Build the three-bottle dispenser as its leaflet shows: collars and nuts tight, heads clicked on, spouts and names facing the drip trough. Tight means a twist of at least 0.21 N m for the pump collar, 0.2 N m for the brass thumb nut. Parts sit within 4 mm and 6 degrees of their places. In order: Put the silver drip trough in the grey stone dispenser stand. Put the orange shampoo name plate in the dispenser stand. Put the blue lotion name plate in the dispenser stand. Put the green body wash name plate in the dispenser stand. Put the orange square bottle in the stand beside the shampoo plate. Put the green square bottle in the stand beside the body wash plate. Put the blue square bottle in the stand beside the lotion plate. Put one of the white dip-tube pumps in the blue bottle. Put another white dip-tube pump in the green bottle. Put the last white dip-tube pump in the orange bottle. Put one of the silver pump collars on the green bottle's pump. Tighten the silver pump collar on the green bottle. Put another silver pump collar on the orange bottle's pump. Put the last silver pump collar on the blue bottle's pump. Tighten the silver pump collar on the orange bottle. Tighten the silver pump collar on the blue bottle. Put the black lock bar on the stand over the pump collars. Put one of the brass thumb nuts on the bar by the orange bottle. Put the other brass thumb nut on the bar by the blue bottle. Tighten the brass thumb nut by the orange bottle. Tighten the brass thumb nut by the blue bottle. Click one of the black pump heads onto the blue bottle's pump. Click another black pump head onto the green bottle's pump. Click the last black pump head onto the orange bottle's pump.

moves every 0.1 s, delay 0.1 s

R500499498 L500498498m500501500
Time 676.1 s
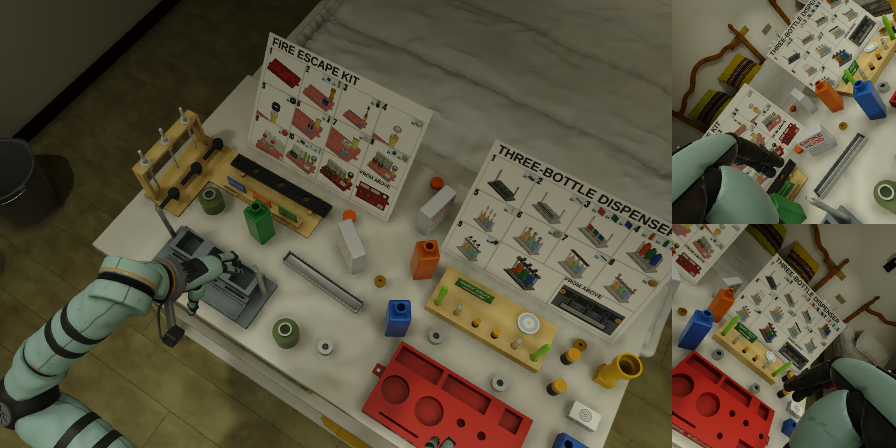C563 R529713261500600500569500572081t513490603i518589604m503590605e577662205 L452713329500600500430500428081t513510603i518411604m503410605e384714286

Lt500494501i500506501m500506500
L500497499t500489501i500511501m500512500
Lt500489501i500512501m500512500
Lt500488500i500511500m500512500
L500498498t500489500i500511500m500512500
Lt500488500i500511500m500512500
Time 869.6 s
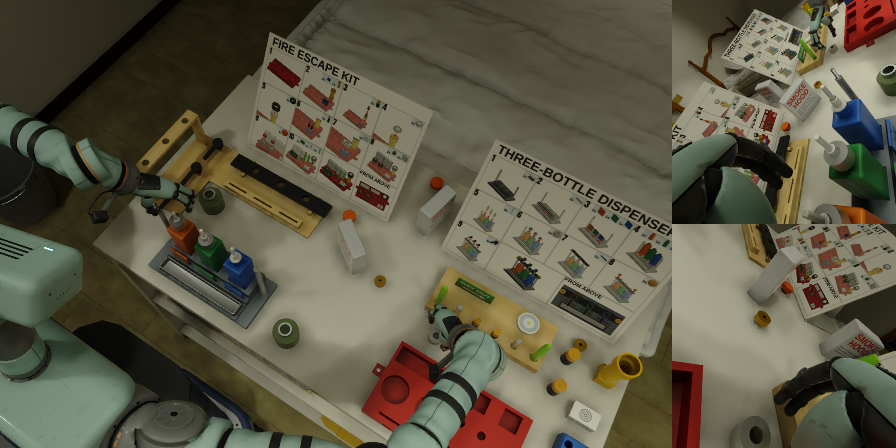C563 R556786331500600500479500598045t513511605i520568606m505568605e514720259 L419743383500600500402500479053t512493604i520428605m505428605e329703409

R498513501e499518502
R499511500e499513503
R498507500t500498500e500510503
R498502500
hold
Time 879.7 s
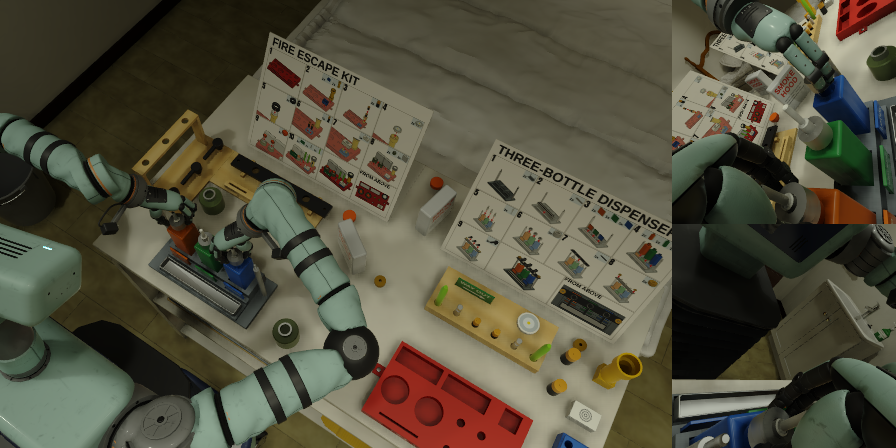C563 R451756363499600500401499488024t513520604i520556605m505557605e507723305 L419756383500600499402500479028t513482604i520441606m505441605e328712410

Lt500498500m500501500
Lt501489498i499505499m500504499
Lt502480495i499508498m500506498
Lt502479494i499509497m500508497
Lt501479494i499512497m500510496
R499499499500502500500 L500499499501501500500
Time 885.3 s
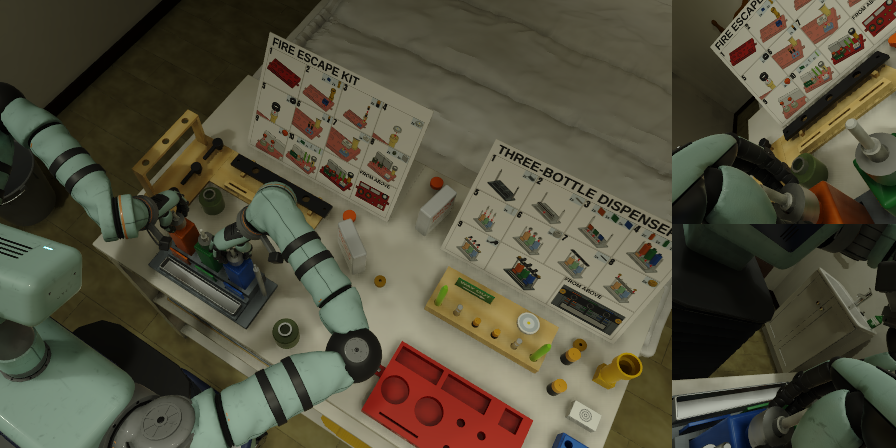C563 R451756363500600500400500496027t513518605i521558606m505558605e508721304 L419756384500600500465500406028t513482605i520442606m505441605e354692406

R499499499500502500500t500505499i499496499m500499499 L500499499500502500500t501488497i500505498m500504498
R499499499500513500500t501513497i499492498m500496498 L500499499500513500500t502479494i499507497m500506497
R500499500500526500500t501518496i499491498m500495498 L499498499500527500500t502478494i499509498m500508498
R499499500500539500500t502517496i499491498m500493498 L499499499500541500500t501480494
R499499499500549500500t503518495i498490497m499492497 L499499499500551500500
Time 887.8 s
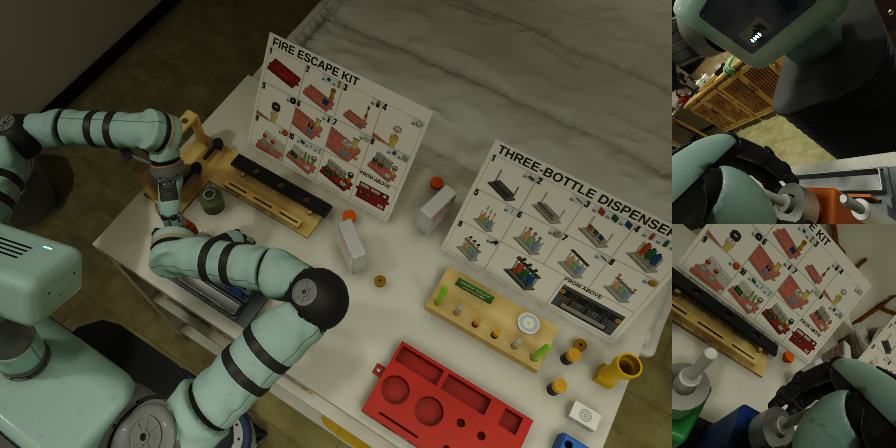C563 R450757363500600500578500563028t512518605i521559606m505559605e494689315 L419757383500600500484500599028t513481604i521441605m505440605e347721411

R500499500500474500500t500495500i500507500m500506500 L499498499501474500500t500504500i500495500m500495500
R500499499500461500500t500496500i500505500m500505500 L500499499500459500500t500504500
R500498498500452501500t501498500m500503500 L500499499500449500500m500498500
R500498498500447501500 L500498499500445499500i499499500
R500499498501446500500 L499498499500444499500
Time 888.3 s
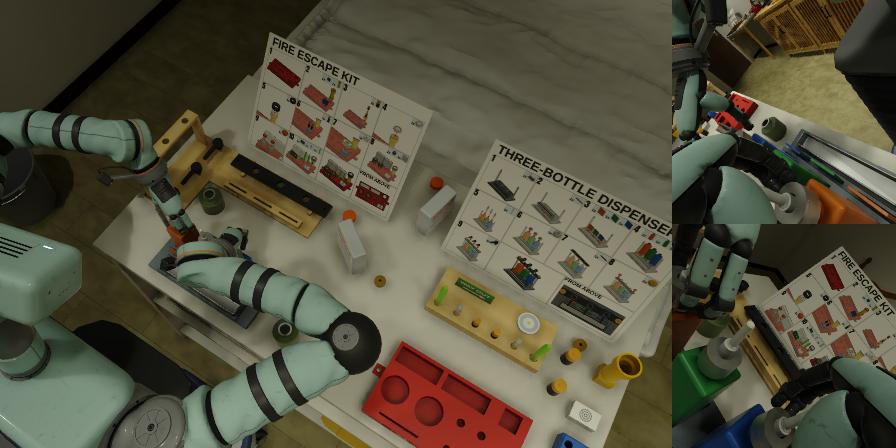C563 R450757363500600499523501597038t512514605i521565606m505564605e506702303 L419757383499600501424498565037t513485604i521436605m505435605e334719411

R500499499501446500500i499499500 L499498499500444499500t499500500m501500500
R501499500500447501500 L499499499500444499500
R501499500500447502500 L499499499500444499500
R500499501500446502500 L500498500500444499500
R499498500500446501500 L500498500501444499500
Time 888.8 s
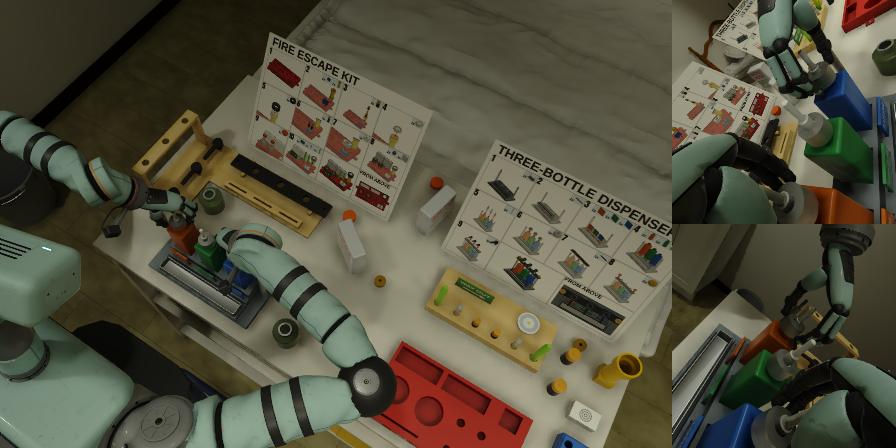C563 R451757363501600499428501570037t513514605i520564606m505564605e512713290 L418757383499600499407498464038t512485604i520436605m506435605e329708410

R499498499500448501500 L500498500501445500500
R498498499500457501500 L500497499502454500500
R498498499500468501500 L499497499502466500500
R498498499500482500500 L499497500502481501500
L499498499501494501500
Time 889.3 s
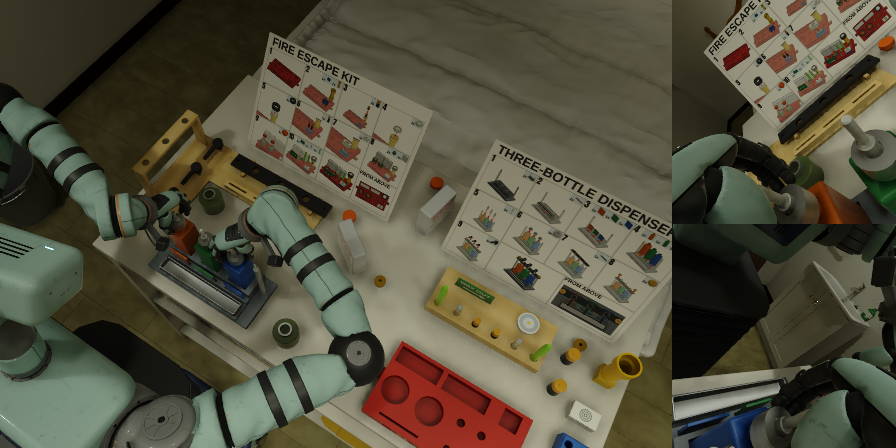C563 R451757363500600501400500496037t513514605i520564606m505564605e508720303 L419757384500600500465500406038t512485604i520436605m506435605e354692405

hold
R499499499499500500500
L499498500
hold
Rt500504500i500495500m500497500 Lt500497500i500503500m500502500
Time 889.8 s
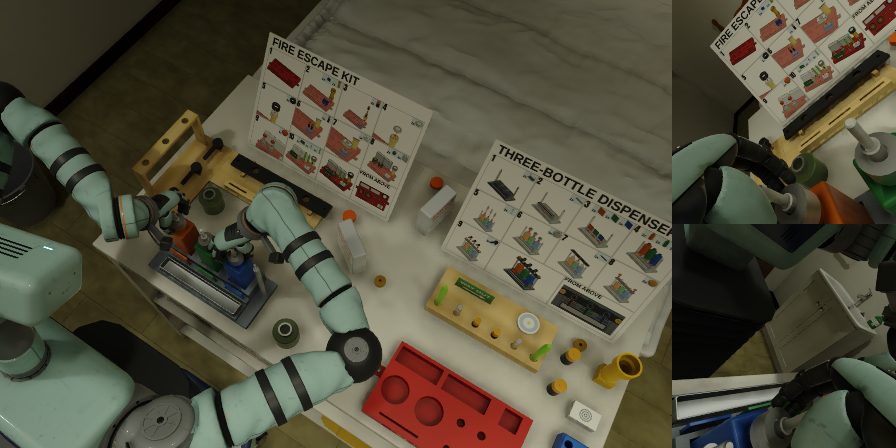C563 R451757363500600500400500496037t513514605i520564606m505564605e508720303 L419756384500600500466500406038t512485604i520436605m506435605e354691405

Rt500506500i500493500m500495500 Lt500495500i500505500m500505500
Ri500493499
R499498500t500506499i500493499m500495500 Lt500496500i500505500m500505500
Rt500500499i500498499m500495500 Lt500496500i500505500m500505500
R499498499i500499500m500495500 Lt500501500i500501500
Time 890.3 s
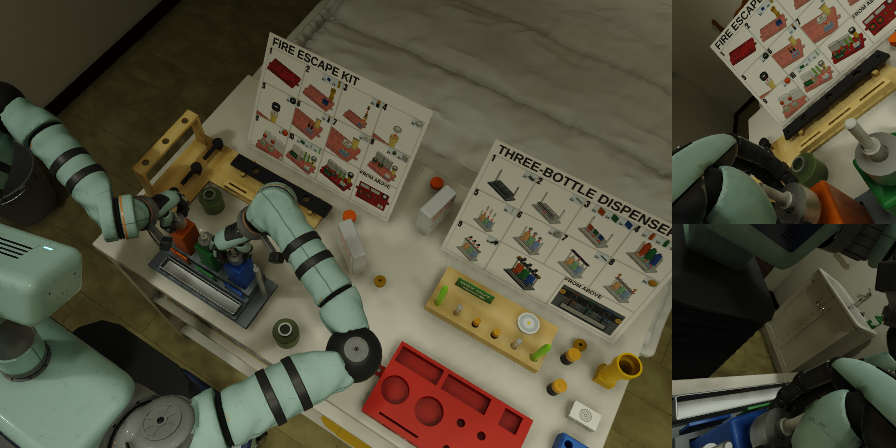C563 R451757363500600500400500496027t513519605i520557606m505559605e508720304 L419756384500600500465500406029t513482605i520441605m506441605e354691405

R499498499500502500500t500506499i500497499m500499499 L499499499500502500500t500495499i500502499m500501499
R499498499500512500500t501516497i499494499m500497498 L500499499500513500500t501487497i499505499m499503499
R499499499501525499500t501518496i499493498m500496498 L500499499500527500500t502479494i499508498m499507497
R499499499500539499500t502517496i499492498m500494498 L499499499500541500500t502479494i499509498m499508497
R499499500500549500500t503516496i499491498m500492498 L498499499500551500500i499511497m500510497
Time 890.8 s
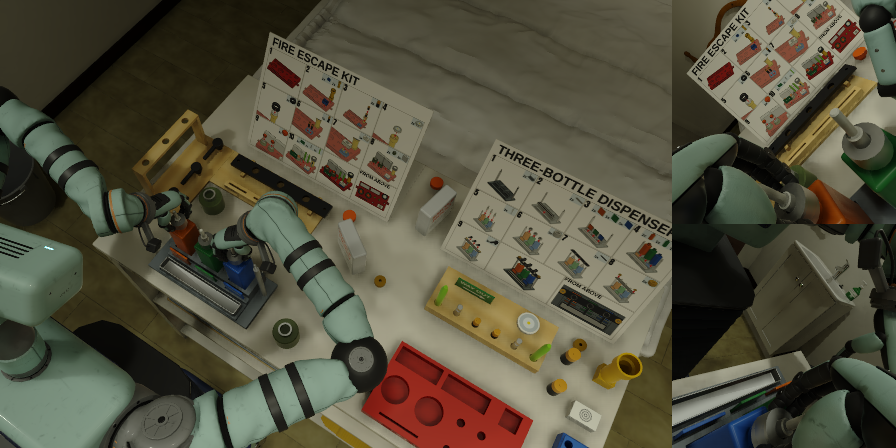C563 R451757363501600500403501524025t512520604i520557605m505559605e509720300 L419757383499600500440499420025t513479604i520442605m505442605e348696408

R499499500501553500500t503518495i499490497m500491497 L498499499500556500500
R500499499501554500500t503520494m500490497 L499500500500557500500t500481494
R500499499501554500500i498490497m499491497 L499500500499557499500m500509497
R500499499500554500500 L500499500499557499500
R500499500500554500500 L500499500499556500500
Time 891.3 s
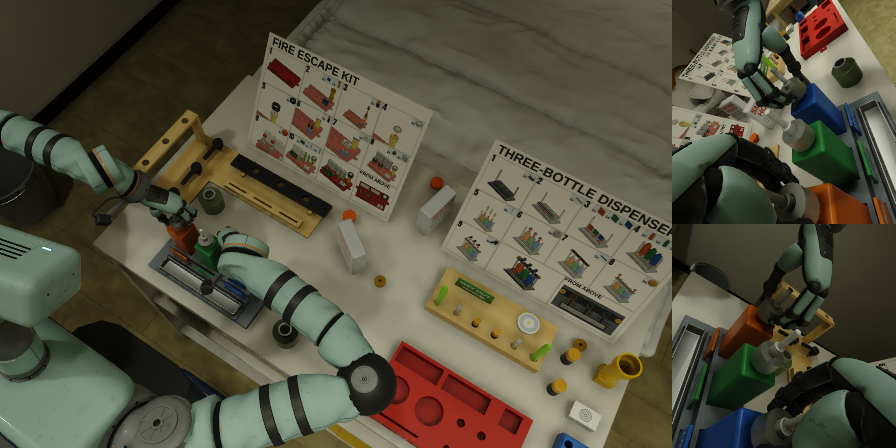C563 R450757363500600499479501598024t512520604i520556605m505558605e511708292 L419757383499600501403499525025t513479604i520442605m505442605e327712410

R500499500501554500500 L500499500499556500500
R500498500501554499500 L500499499499556500500
R499498499500552499500 L500499498499555501500
R499498499500544498500 L500499498499547501500
R500498499500533498500 L500499498500535500500
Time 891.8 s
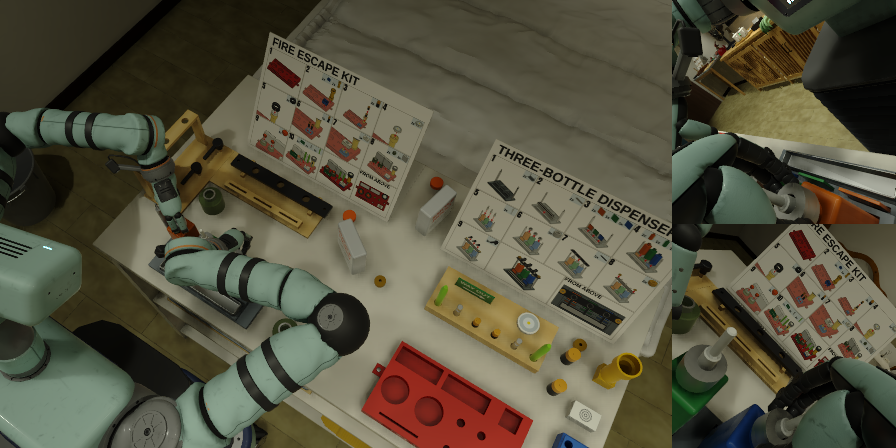C563 R450757363498600500563501578024t512520604i520556605m505558605e502696308 L419757383500600500463500593025t513479604i520443605m505442605e339719411

R500498498500518498500 L500498498500519500500
R500498498
hold
hold
R500498499t504520494
Rt503515496i499492498m500493498 Lt500485496i499508498m500507498
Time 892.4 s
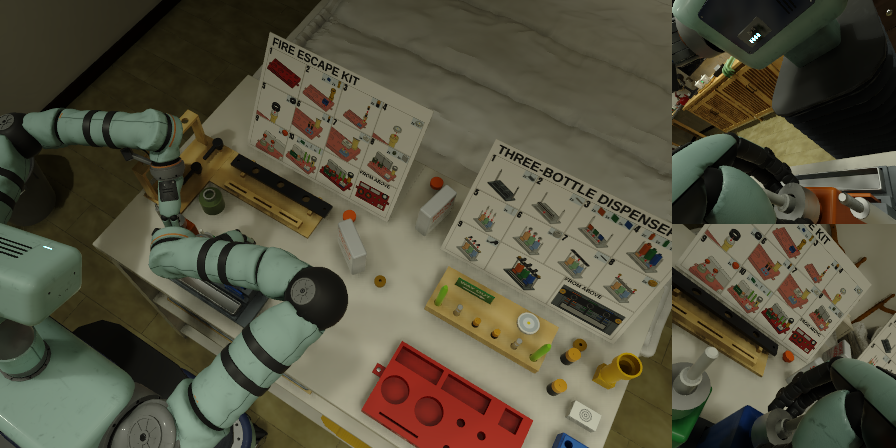C563 R450757363500600500579500562024t512520604i520556605m505558605e494689315 L419757383500600500486500599025t513479604i520443605m505442605e347720411

Rt501505499i500497499m500498499 Lt500495499i500503499m500502499
Rt500499500i500501500m500501500 Lt500501500i500499500m500499500
R500498499500499500500t500499500i500501500m500501500 L499499499501499500500t500501500m500499500
R499498499500497500500t500499500i500502500m500502500 L499499499500496500500t500501500i500498500m500498500
R499499499500487500500t500498500i500502500m500502500 L500499499500486500500t500502500i500497500m500498500
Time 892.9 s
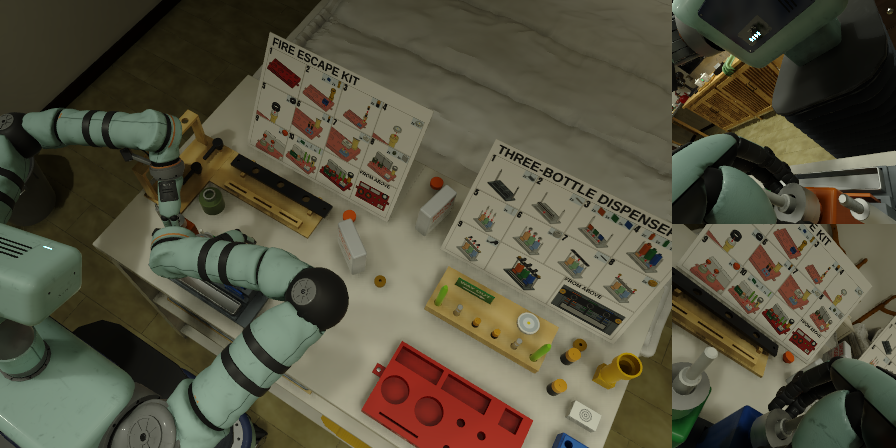C563 R450757363500600500577500563028t512518604i520558605m505560605e494689315 L419757383500600500483500599029t513482604i520441605m505440605e346720411

R499499499500474500500t500495500i500506500m500505500 L500499499500473500500t500504500i500495500m500495500
R500499498500461501500t500496500m500504500 L500499499500460500500m500496500
R500499498500452501500m500502500 L500498499500449500500
R501499498500447500500 L499498499500445499500t500501500
R500499498500446500500t501500500 L499498499500444499500
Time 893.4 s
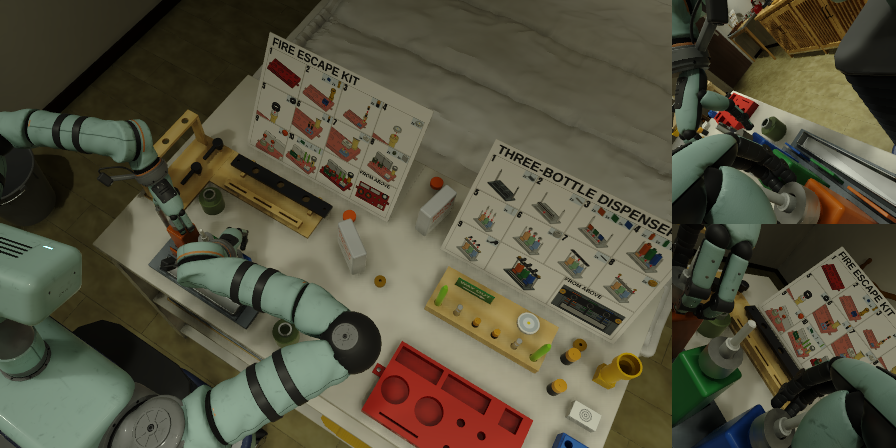C563 R450757363500600499523501597037t512514604i520564605m505564605e506702303 L419757383499600500424499565037t513486604i520436605m505436605e334718411

R500499499501446501500 L499498499500444499500
R500498500501446501500 L499498499500445499500
R500498501500447501500 L500498499500444499500
R500499501500447502500 L500498500500443499500
R500499500500447502500 L500498500501444499500
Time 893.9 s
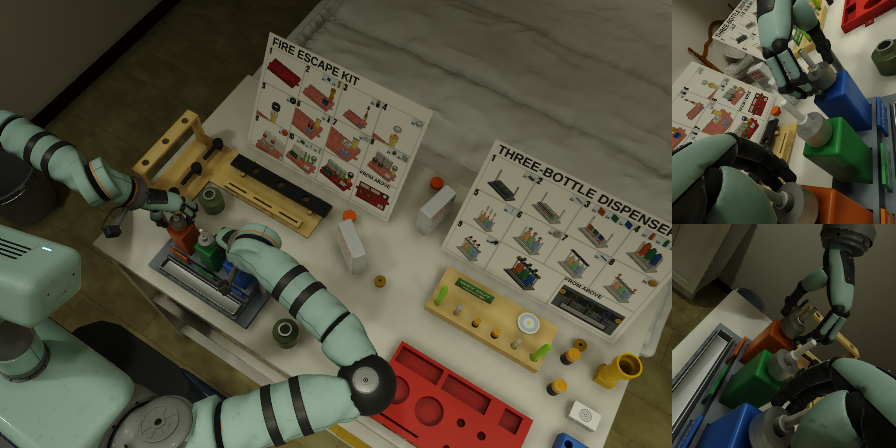C563 R451757363501600500421501562037t513514604i520564605m505564605e512714291 L419757383499600499411499454038t513486604i520436605m505436605e333705410

R499498499500448501500 L500498500501446500500
R498498499500456501500 L500497499502454500500
R498498499499468501500 L499497499502466501500
R498498499499482500500 L499497500502481501500
hold
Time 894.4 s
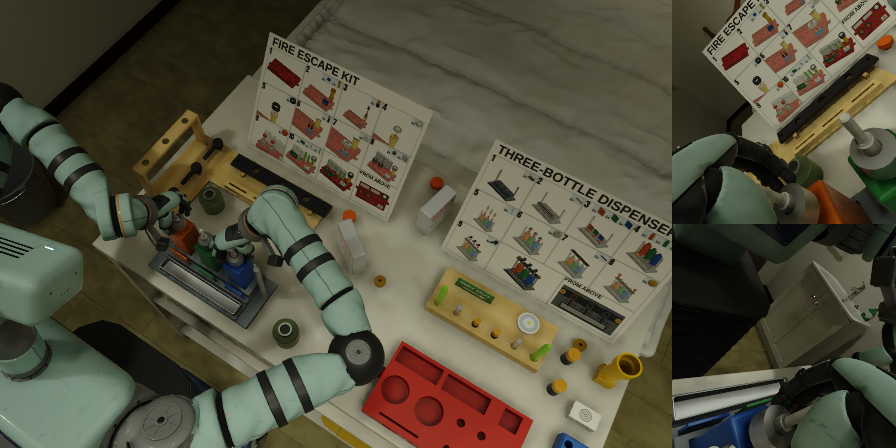C563 R451757363500600500400500496037t513514604i520564605m505564605e508720303 L419757384500600500465500406038t513486604i520436605m505436605e354691405

hold
hold
Rt500503500i500497500m501497500 L499498499500500500500t500497500i500503500m500503500
Rt500505500i500495500m501495500 Lt500495500i500505500m500505500
Rt500505500i500495500 Lt500495500
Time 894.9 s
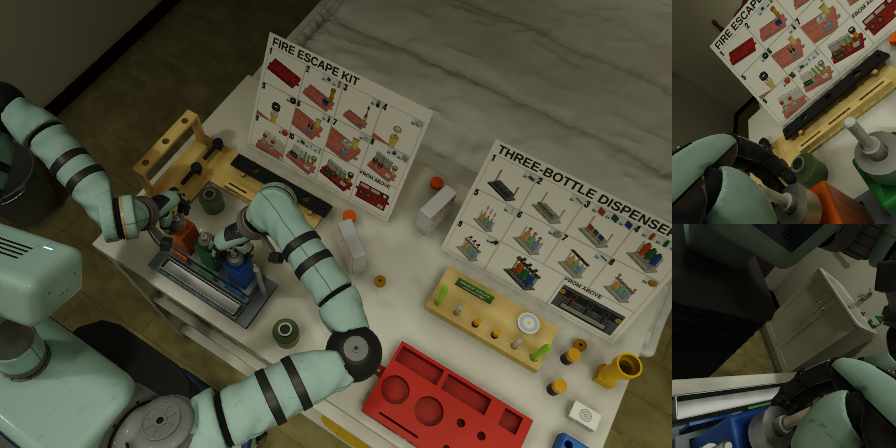C563 R451757363500600500400500496033t513516604i520562605m506562605e508720304 L419757384500600500465500406033t513484604i520438605m505438605e354691405

Rt500505500i500495500m500495500 Lt500496500i500505500m500505500
Rt500504500i500495500m500495500 Lt500496500i500505500m500505500
R499499499501502500500t499500500i499499500m500499500 L499499499500502500500t500501500i500503500m500505500
R499499499501512500500t500508498i499496499m500497498 L500499499500513500500t500493498i499502499m500502499
R500499499500525500500t501516496i499493498m499494497 L500499499500527500500t501484496i499505498m500505497
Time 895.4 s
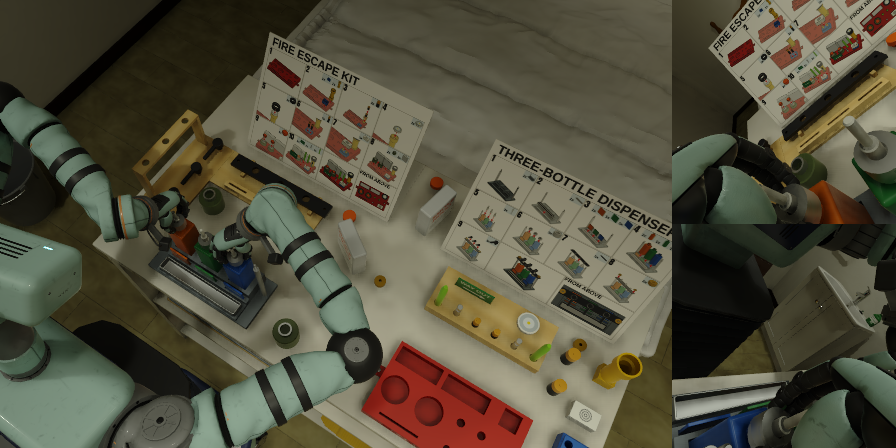C563 R450757363500600500400500500028t512518605i520558606m506558606e508720303 L419757383500600500461500408028t513483605i520443606m505443606e354691405

R499499499500539500500t503521493i499491497m499491496 L499500499499541500500t501477494i499508498m500507497
R499499500500550500500t503520494 L498499499499551500500t501480494i499509498
R499499500500553500500i498490497m500490497 L498499499500556500500t500480494i499510497m499509497
R499498499501553500500 L499500499500557499500i498511497
R499499499501554500500 L500500500499557499500t500482495
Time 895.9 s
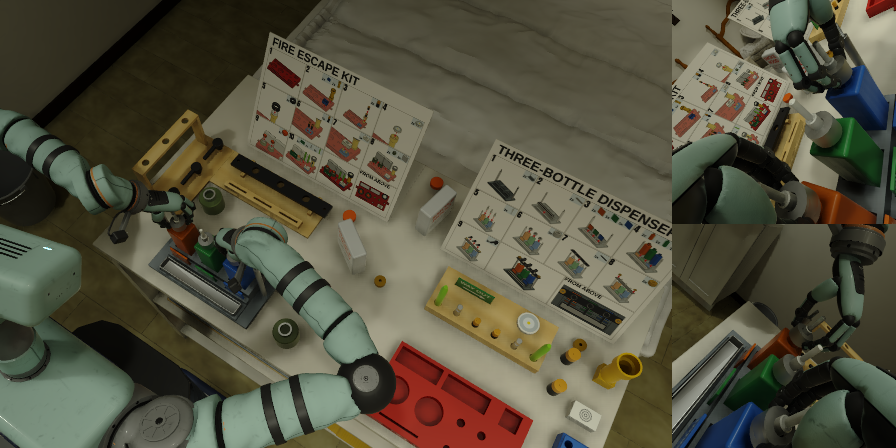C563 R450757363501600500441501581024t512521604i520557605m505558605e512711290 L419757383498600500402498482025t513479604i520442605m505442605e329709410

R499499499501554501500 L500499501499557499500
R500498499501554500500 L500499501499556499500
R500498500500554500500 L500499499499556500500
R499499500500554499500 L500499498499557500500
R499498499500552499500 L500499498499555500500
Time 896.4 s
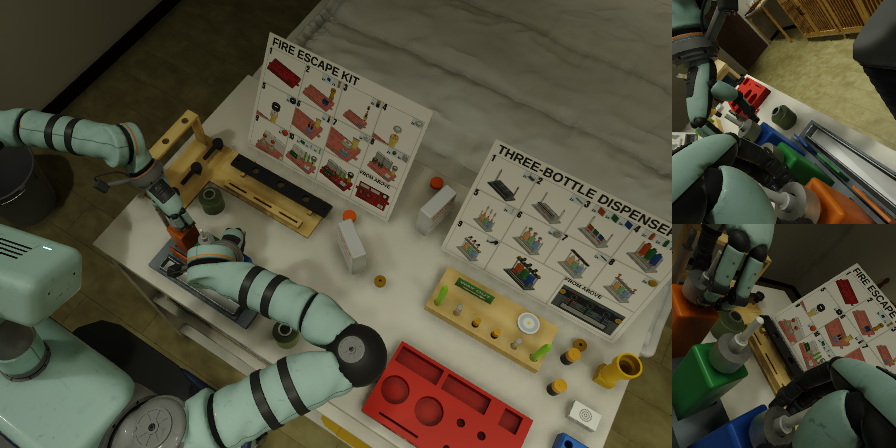C563 R450757363499600499530501596024t512521604i520557605m506558605e508703299 L419757383499600501430499571025t513479604i519442605m504443605e331716411

R499498499501544498500 L499499498499546500500
R499498499500533498500 L500499498500535500500
R499498499500518498500t504520495 L500499498501519501500
R500498499500506499500
L500499498500501500500t499487497i500508499m501505499
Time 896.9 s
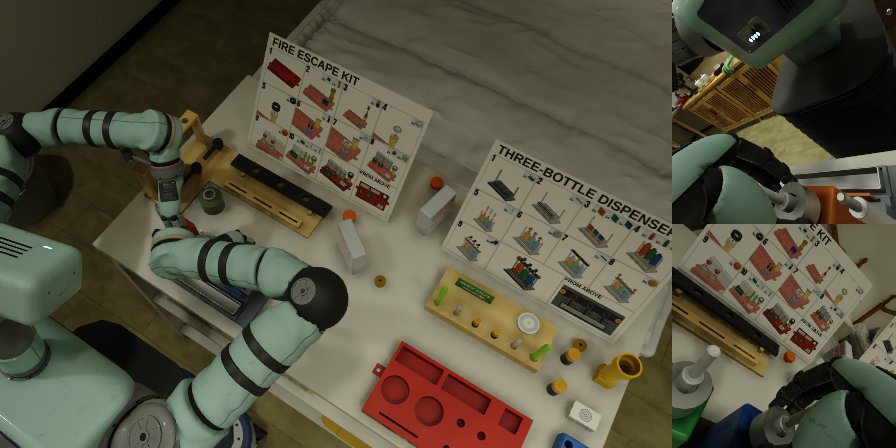C563 R450757363500600501579500562024t512521604i520557605m506558605e494689315 L419757383500600500486500599025t513480604i519442605m504443605e347720411

hold
hold
Rt503515496i499492498m500493498 L499499499t499489497i499506498m500505498
Rt501505499i500497499m500497499 L499499499500499500500t500496499i499502499m500502499
R500498499500499500500t500499500i500501500m500501500 Lt501500500i500499500m499500500
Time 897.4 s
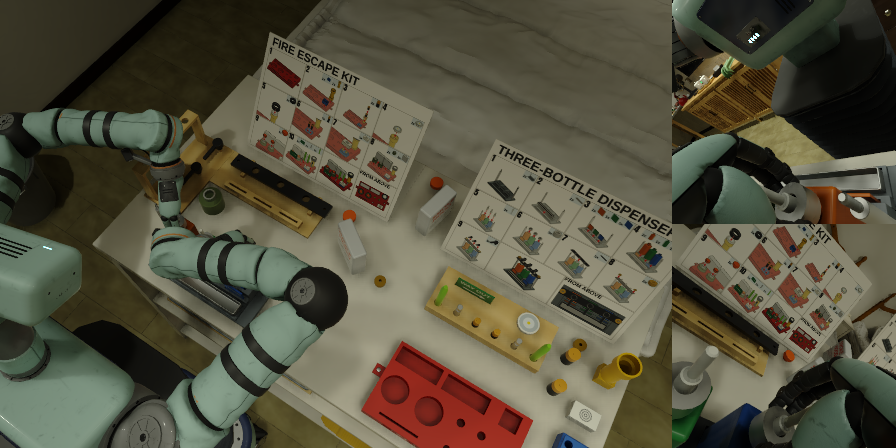C563 R450757363500600500579500562025t513520605i521558605m506558605e494688315 L419757383500600500486500599026t512481604i520442605m505442605e347720411

R499498499500496500500t500499500i500501500m500501500 L500499499500497500500t501501500i500498500m500499500
R499499499500487500500t500499500i500502500m500502500 L500499499500486500500t501501500i500498500m500498500
R500499499500475500500t500498500i500502500m500502500 L499499499500473500500t500502500i500497500m500497500
R500499499500461500500t500494500i499505500m500505500 L499499499500459500500t500504500i500495500m500495500
R500499498500451500500t500495500m500505500 L500498499501449500500i500496500
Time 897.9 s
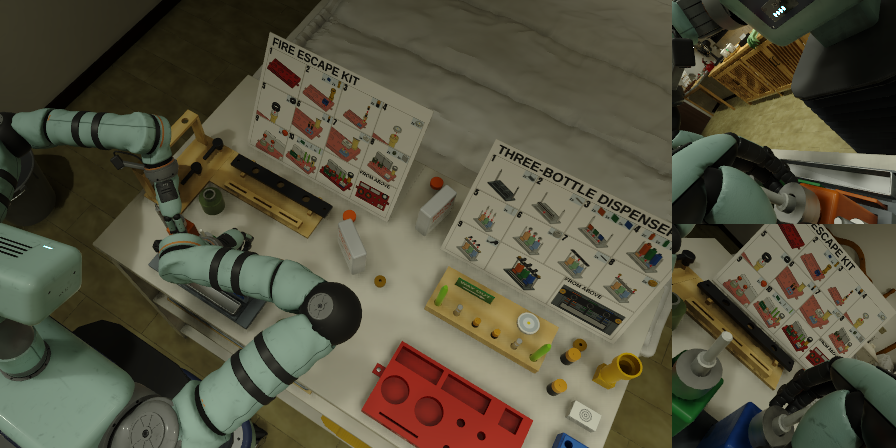C563 R450757363500600499550501587032t512517605i521561605m506561605e503697307 L419757383500600500448500585033t513484604i520438605m505439605e337719411

R500499498501448500500t500497500m500503500 L500498499500445500500t500502500
R500499498501447500500i500501500 L500498499500444499500
R500499499500446501500t500501500 L499498499500444499500
R500498500500446501500 L499498499500444499500
R500498500500447501500 L499498500500444499500
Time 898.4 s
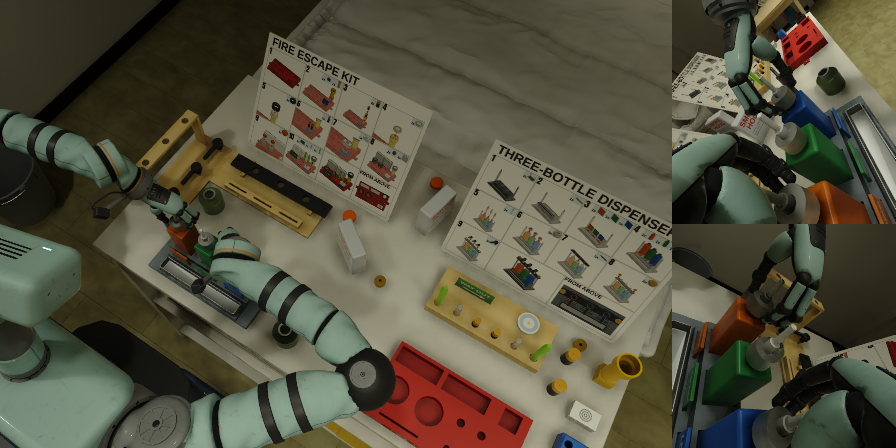C563 R450757363502600499452501588038t513514605i520564605m506564605e512710290 L419757383498600500400498495038t513486604i520436605m505436605e327709409

R500499500500447501500 L500498500500444499500
R500499500500447502500 L500498499501444499500
R499498500500448502500 L500498500502445500500
R498498499500456501500 L500497500502454500500
R498498499499467500500 L500497499502466500500
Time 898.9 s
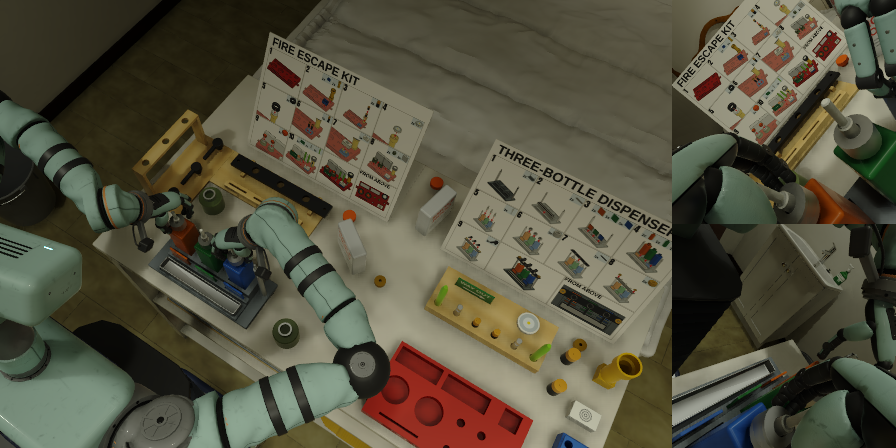C563 R451757363500600501402500519037t513515605i520564605m506564605e510718297 L419757383500600499444499417038t513486604i520436605m505436605e344699409

R498498499499482500500 L499497499501481501500
L498498500501494501500
hold
L499498499
Rt500504500i500498500m500497500 Lt500497500i500503500m500503500
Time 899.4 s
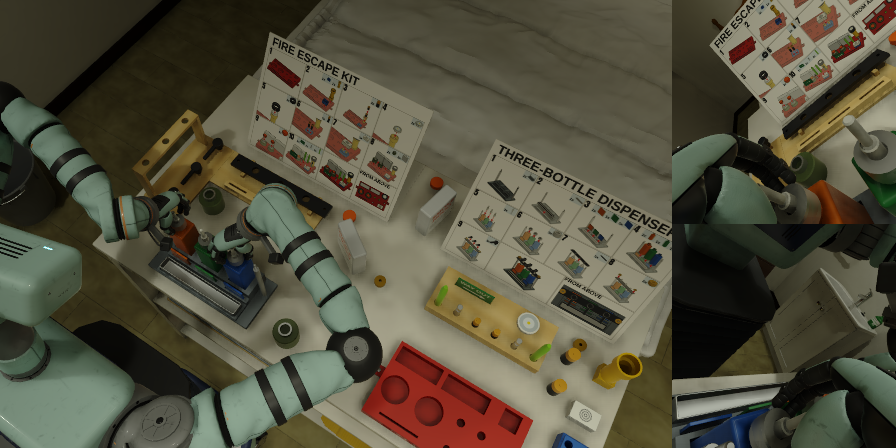C563 R450757363500600500400500496037t513515605i520564605m506564605e508719303 L419757384500600500466500406038t513486604i520436605m505436605e354691405

Rt500506500i500495500m500495500 Lt500494500i500505500m500505500
Rm500495500 Li500505500
Rt500505500i500495500m500495500 Lt500495500i500505500m500505500
Rt500500499i500495500m500495500 Lt500501500i500505500m500505500
Rt500502499i499500500m500499499 Lt500497500i500501500m500501500
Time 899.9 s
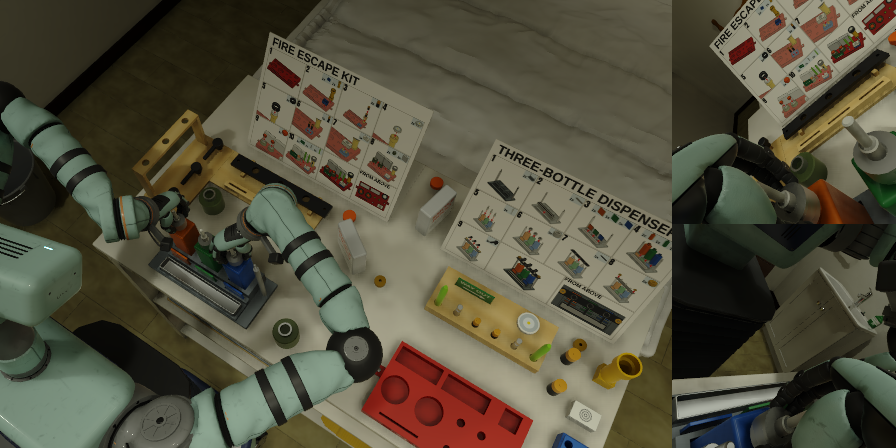C563 R450757363500600500400500496028t513519605i520559605m506559606e508719303 L419757383500600500465500406028t513481605i520441605m505441605e354691405

R499498499500502500500t501510498i499498500m500497499 L500499499500502500500t501489498i499504499m500503499
R499498499500512500500t502519495i499495498m500494497 L500499499500513500500t502480494i499506498m500506497
R499499500500525499500t502523494i499491498m499491497 L499499499500527500500t502479493i499509497m500508496
R499499500500539499500t502520494i499490497m499490496 L499499499500541500500t501479493i499511497m500510496
R499498499501549500500m499489496 L499499499499551500500t500481494i499512497
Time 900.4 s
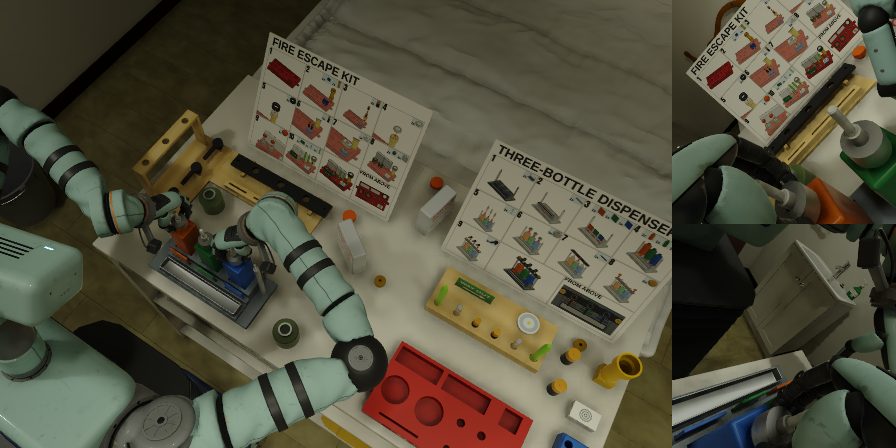C563 R450757363501600499403501524025t513522604i520559605m505559605e509718300 L419757383499600500440499420025t514479604i520441605m505442605e349696408

R499499499501553500500 L498499499499556500500
R499499499501554500500 L498499500500557499500
R500499499501554500500 L499500500500557499500
R500499499501553500500 L500499500499556499500
R500498500501554500500 L501499500499556499500
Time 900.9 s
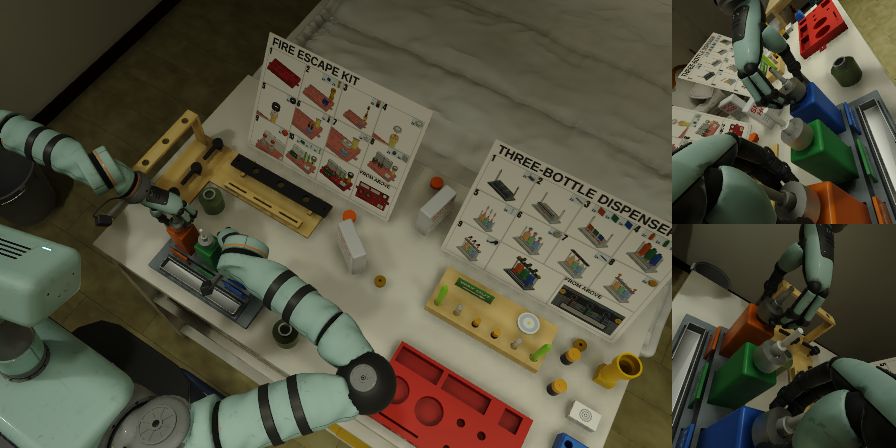C563 R450758363501600499468501595025t512521604i520558605m505559605e512708290 L418757383498600501401498514025t513479604i520442605m506442605e327710409

R500498500501554500500 L501500500499556500500
R500498500501554500500 L500499499499557501500
R499498500500553499500 L500499498499555500500
R499498499500544498500 L500499498499546500500
R500498499500532498500 L500499498500534501500
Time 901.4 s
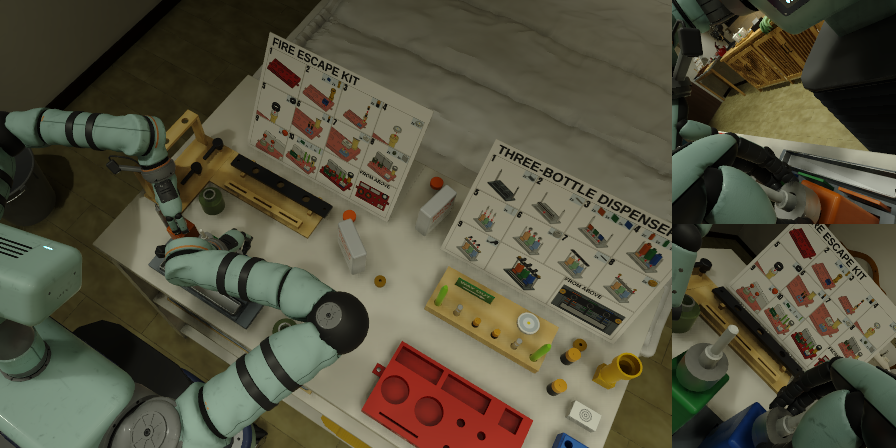C563 R450758363499600500568501573025t512521604i520558605m505559605e498692312 L419757383501600500469500595025t513479604i520442605m506443605e342720411

R500498499500518498500 L500498498500519501500
hold
Rt501514497i499494499m500493498 L500499498501501500500
hold
R500498499500500500500
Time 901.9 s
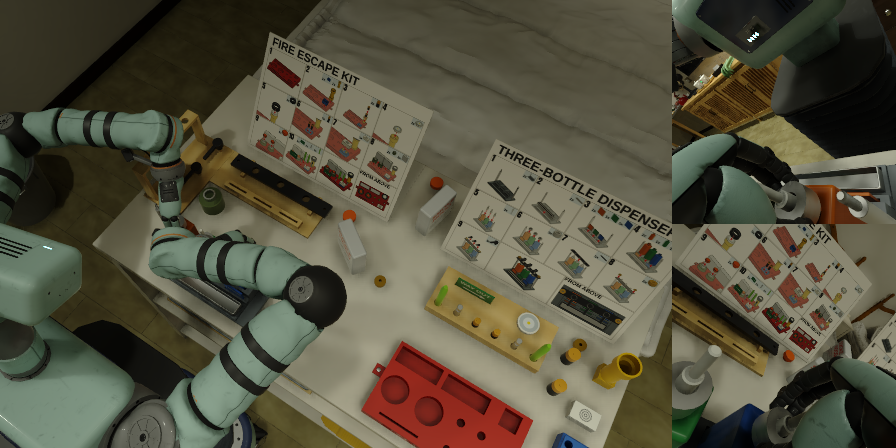C563 R450758363500600500579500561025t512521605i520558605m505559605e493688316 L419757383500600500486500599025t513479604i520442605m506443605e347719411

Rt501511497i500495499m500494498 Lt500485496i499508498m500507498
Rt501504499i500498499m500498499 Lt500495499i500503499m500502499
Rt500499500i500501500m500501500 L499499499500499500500t500501500i500499500m500499500
R499498499500499500500t500499500i500502500 Lt500501500m500499500
R499498499500496500500t500498500i500502500m500502500 L500499499500497500500t500501500i500498500m500498500
R500499499500486500500t500498500i500503500m500502500 L500499499500486500500t500502500i500497500m500498500
R500499498500475500500t500495500i500504500m500505500 L499498499500473500500t500504500i500495500m500495500
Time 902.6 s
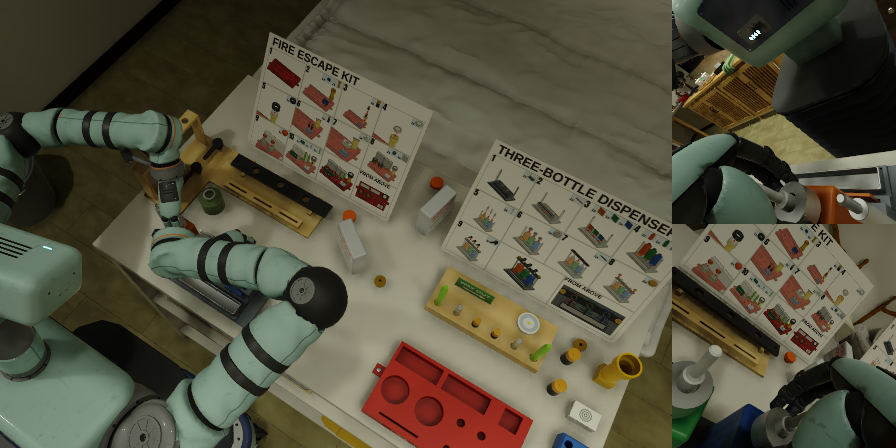C563 R450757363500600500577500564029t512519605i520560605m505561605e494689315 L419757383500600500484500599029t513482604i520440605m506441605e346720411

R499499498500462500500t501496500i500503500m500503500 L500498499500459500500t500504500
R500499499500451500500 L500498499500449500500i500498500
R501499499500447501500 L499499499500445499500
R500499498500447501500 L499499499500444499500
R500499499501446501500 L499498499500444499500
